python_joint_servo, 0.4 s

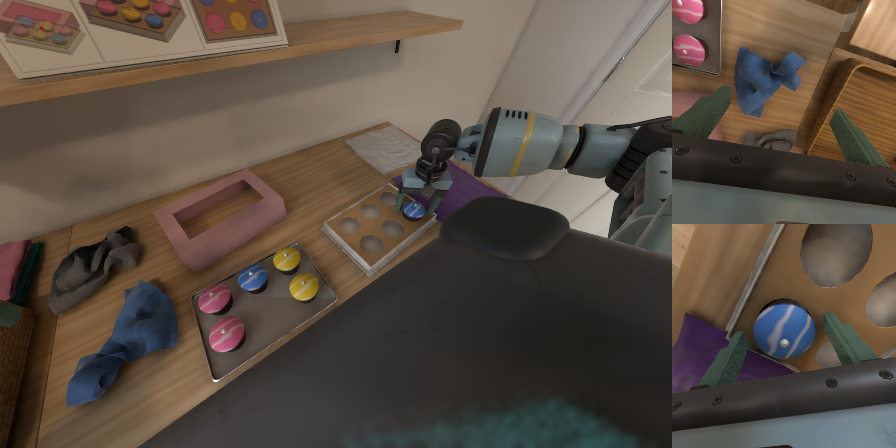R joints 101 86 -95 110 -95 77 -115, 381 -483 48, 0 1 -100, 65 76 1, 84. L joints 126 57 -87 114 105 -101 60, 422 270 256, 0 0 -100, -1 100 0, 110. Torso joints 458. Base. Head -35 50. Camera 145 -44 510, 53 -37 -77, -57 -82 0
right.servo_j([1.769, 1.506, -1.655, 1.926, -1.661, 1.346, -2.009])
right.gripper.move(0.084)
left.servo_j([2.206, 0.990, -1.515, 1.995, 1.841, -1.767, 1.047])
left.gripper.move(0.110)
torso.move(0.458)
base.move(0.000, 0.000, 0.000)
head.move(-0.611, 0.873)

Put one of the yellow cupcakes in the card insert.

right.servo_j([1.807, 1.524, -1.599, 1.951, -1.626, 1.434, -2.008])
